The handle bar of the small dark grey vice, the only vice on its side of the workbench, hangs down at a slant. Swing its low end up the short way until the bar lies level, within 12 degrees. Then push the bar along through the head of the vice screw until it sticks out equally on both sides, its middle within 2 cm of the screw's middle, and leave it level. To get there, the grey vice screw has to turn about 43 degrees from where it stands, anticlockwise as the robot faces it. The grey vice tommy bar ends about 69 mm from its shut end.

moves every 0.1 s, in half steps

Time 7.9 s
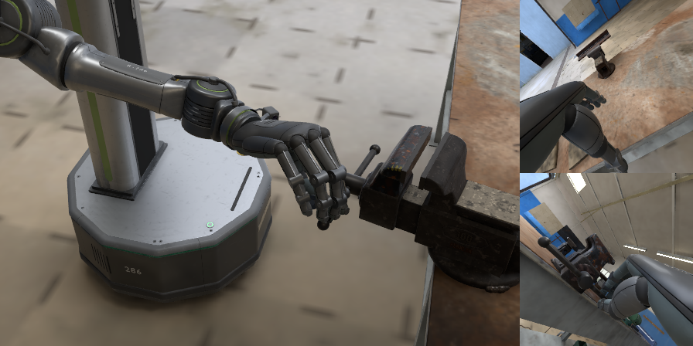C542 R521655406545559433555422469004t518543648i525563649m505566649r485564645l467563630e403625478 L624632618500600500404500527114t518513647i525376648m505376649r485375645l467377622e535621662

hold
hold
hold
R498494506
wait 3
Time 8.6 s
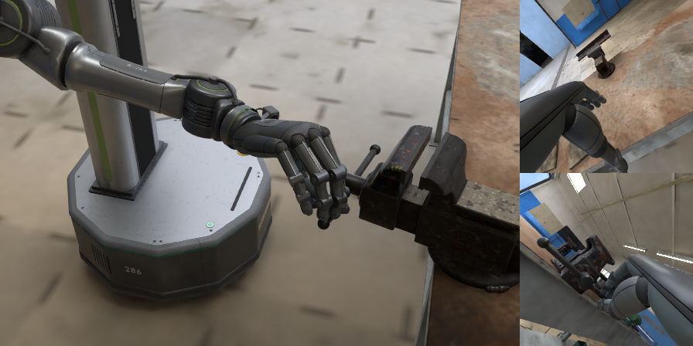C542 R521655406545559433555422469004t518543648i525563649m505566649r485564645l467563630e403625478 L624632618500600500404500527114t518513647i525376648m505376649r485375645l467377622e535621662

Rt500514496i500495498m500498500r500497499
R498494506t500505499i500498499m500499500r500499500
Rt500499500i500501500m500501500r500501500
R496494505l500501500
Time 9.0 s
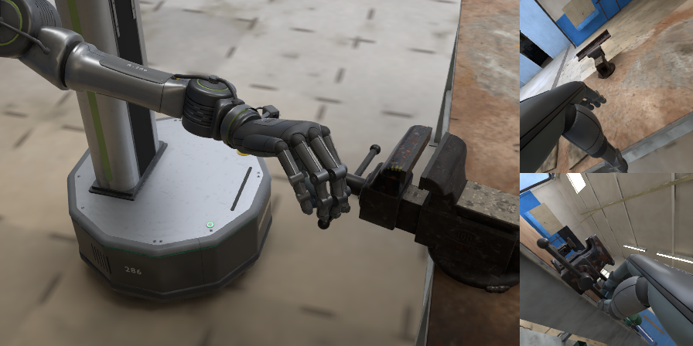C542 R521655406545559433555422469006t518541649i525564649m505566649r485564645l467563630e403625478 L624632618500600500404500527114t518513647i525376648m505376649r485375645l467377622e535621662

R496494505i500501500m500501500r500502500l500502500
R496496505t500500499i500501500m500502500r500502500l500502500
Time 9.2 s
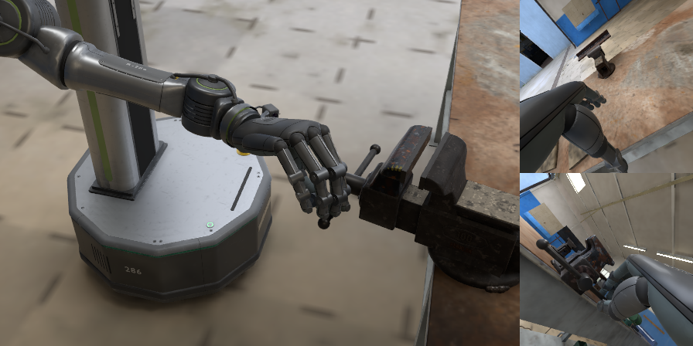C542 R521655407545559433554422469008t518540649i525565650m505567649r485565645l467564630e403625478 L624632618500600500404500527114t518513647i525376648m505376649r485375645l467377622e535621662

R495494507t500498500i500503500m500504500r500503500l500504500
R493492510t500495499i500509500m500507500r500508500l501507500
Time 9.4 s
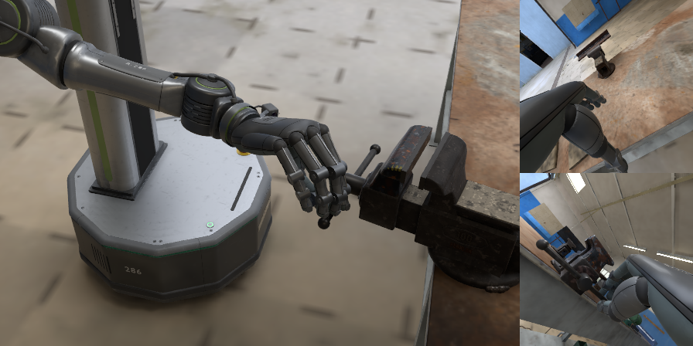C542 R521655407545559433554422469010t518539648i525566650m505569649r485567645l467565630e402625479 L624632618500600500404500527114t518513647i525376648m505376649r485375645l467377622e535621662

R489486515t500492499i500511499m500509500r500510500l500513500
R483478523t500491500i500512500m500511500r500513500
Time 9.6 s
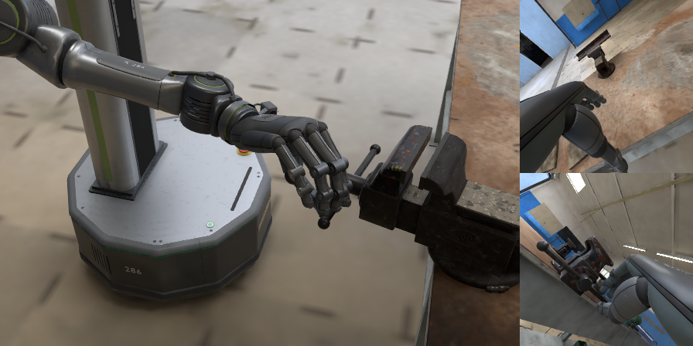C542 R520654408545559433555422469020t518535648i525573649m505574649r485573645l467572630e401625479 L624632618500600500404500527114t518513647i525376648m505376649r485375645l467377622e535621662

R474466537t500490500i500511500m500511500r500511500l500513500
R465456550t500490500i500511500m500511500r500512500l501512500
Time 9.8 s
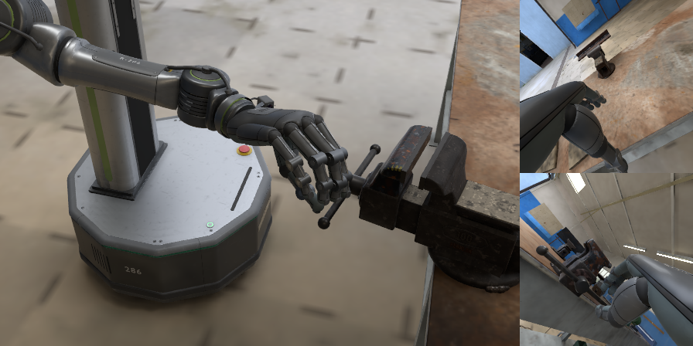C542 R518652410545559433555422469034t517529648i525581649m505582649r485581645l467579630e399625479 L624632618500600500404500527114t518513647i525376648m505376649r485375645l467377622e535621662

R458444563t500490500i500511500m500511500r500511500l501514500
R454440567r500508500l500511500
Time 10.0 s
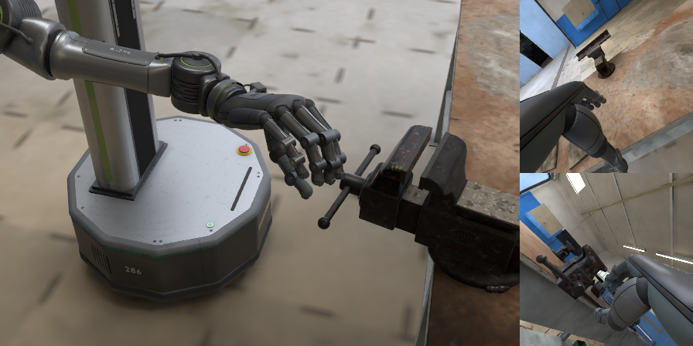C542 R515648415545559433555422468047t517523648i525588649m504589649r485589645l468589630e394624481 L624632618500600500404500527114t518513647i525376648m505376649r485375645l467377622e535621662

R456442566m500503500
R462448558
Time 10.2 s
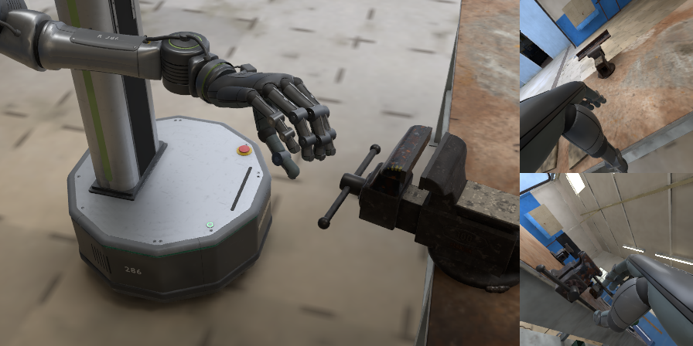C542 R511643420545559433555422469054t517520648i525591649m504592649r485592645l467595630e389622482 L624632618500600500404500527114t518513647i525376648m505376649r485375645l467377622e535621662

R470460546
R478470532
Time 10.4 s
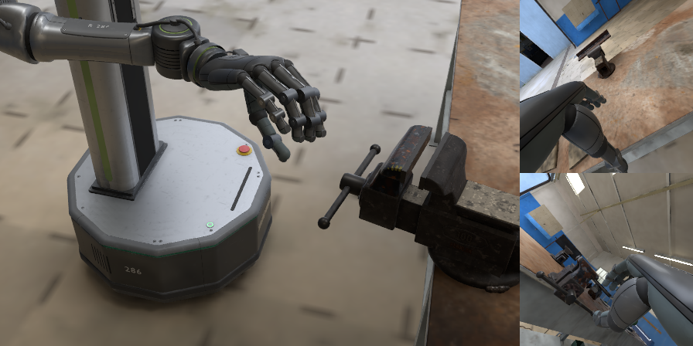C542 R509639424545559433555422469054t517520648i525591649m504592649r485592645l467595630e385621483 L624632618500600500404500527114t518513647i525376648m505376649r485375645l467377622e535621662

R488482519
R493490510
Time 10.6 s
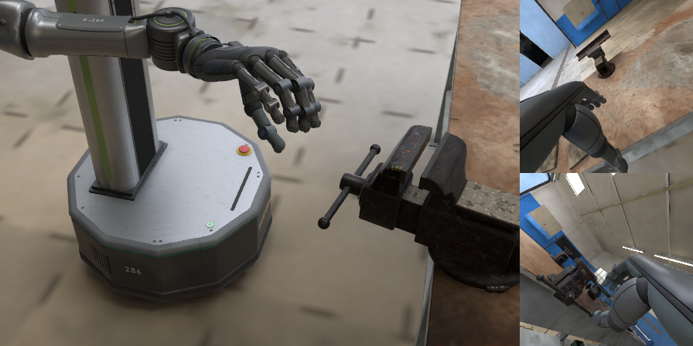C542 R507638426545559433555422469054t517520648i525591649m504592649r485592645l467595630e383621484 L624632618500600500404500527114t518513647i525376648m505376649r485375645l467377622e535621662

hold
hold
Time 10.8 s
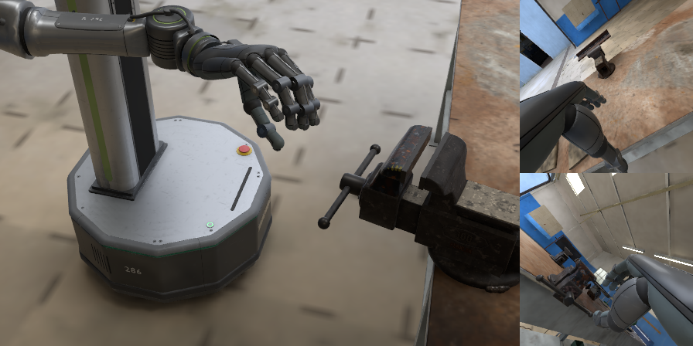C542 R507638426545559433555422469054t517520648i525591649m504592649r485592645l467595630e383621484 L624632618500600500404500527114t518513647i525376648m505376649r485375645l467377622e535621662

hold
hold
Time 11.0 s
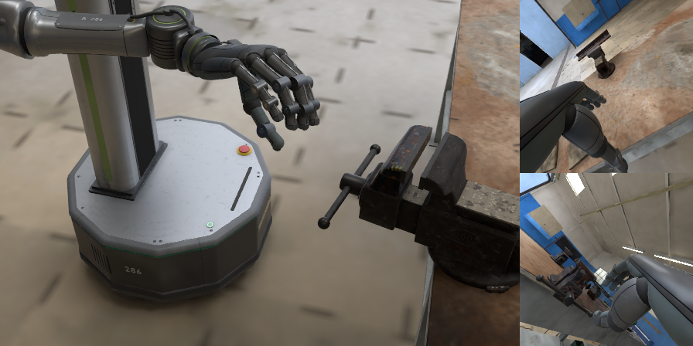C542 R507638426545559433555422469054t517520648i525591649m504592649r485592645l467595630e383621484 L624632618500600500404500527114t518513647i525376648m505376649r485375645l467377622e535621662

hold
hold
